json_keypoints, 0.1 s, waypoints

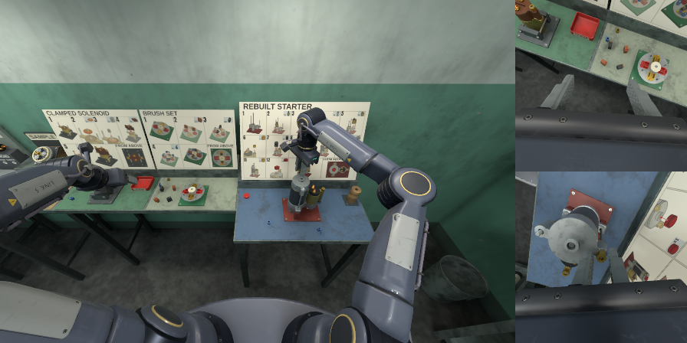R 590 -170 217, 0 -1 -100, 89 46 0, 21. L 482 472 259, 56 15 -82, 26 -97 0, 76. Base. Head 0 45. Camera 54 1 749, 71 0 -71, 0 -100 0
{"right": {"points": [589.8, -168.8, 337.3, 571.7, -178.9, 217.3, 608.3, -160.1, 217.3]}, "left": {"points": [414.8, 454.8, 357.5, 493.8, 426.0, 259.4, 469.4, 518.5, 259.2]}, "base": [0.0, 0.0, 0.000], "head": [0.002, 0.786]}

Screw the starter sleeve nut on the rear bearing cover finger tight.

{"right": {"points": [589.7, -169.1, 336.7, 581.6, -188.8, 216.8, 598.1, -150.1, 216.7]}, "left": {"points": [414.9, 455.0, 357.2, 493.9, 426.2, 259.1, 469.5, 518.7, 259.0]}, "base": [0.0, 0.7, 0.000], "head": [0.005, 0.786]}
